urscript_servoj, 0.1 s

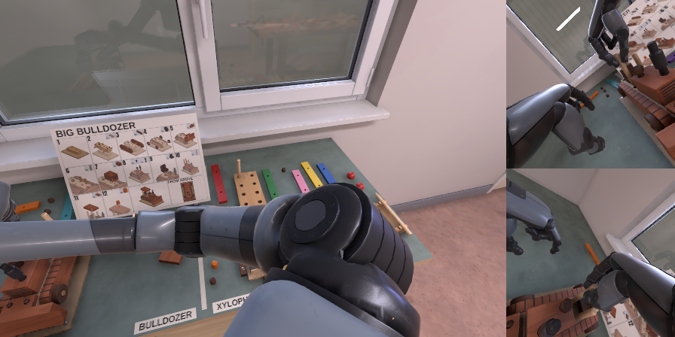R joints 49 13 -36 78 12 -78 46, 705 -23 168, 6 0 -100, 100 2 6, 1, tips 16 38 123, 24 57 125, 6 54 124, -14 43 56. L joints 40 23 -17 73 57 -53 -28, 742 123 126, 24 -24 -94, -68 65 -34, 35, tips 17 -11 123, 27 -81 125, 6 -44 75, -13 -41 67. Torso joints 675. Base. Head -58 42. Camera 94 -71 637, 40 -63 -67, -85 -53 0
servoj([0.8541, 0.2238, -0.6342, 1.3602, 0.2068, -1.3670, 0.7966]) # right
rq_move(253) # right
set_thumb([0.016, 0.038, 0.123]) # right
set_index([0.024, 0.057, 0.125]) # right
set_middle([0.006, 0.054, 0.124]) # right
set_ring([-0.014, 0.043, 0.056]) # right
servoj([0.6932, 0.3961, -0.2911, 1.2826, 0.9975, -0.9290, -0.4877]) # left
rq_move(163) # left
set_thumb([0.017, -0.011, 0.123]) # left
set_index([0.027, -0.081, 0.125]) # left
set_middle([0.006, -0.044, 0.075]) # left
set_ring([-0.013, -0.041, 0.067]) # left
set_torso([0.675])
set_base([0.000, 0.000, 0.0000])
set_head([-1.0110, 0.7319])

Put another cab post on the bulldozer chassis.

servoj([0.8478, 0.2226, -0.6350, 1.3518, 0.2072, -1.3556, 0.7957]) # right
set_thumb([0.018, 0.054, 0.117]) # right
set_index([0.023, 0.045, 0.120]) # right
set_middle([0.006, 0.047, 0.120]) # right
set_ring([-0.013, 0.043, 0.056]) # right
servoj([0.6925, 0.3963, -0.2912, 1.2841, 0.9969, -0.9293, -0.4869]) # left
rq_move(162) # left
set_thumb([0.017, -0.010, 0.123]) # left
set_index([0.026, -0.080, 0.125]) # left
set_middle([0.006, -0.043, 0.075]) # left
set_base([0.000, 0.000, 0.0003])
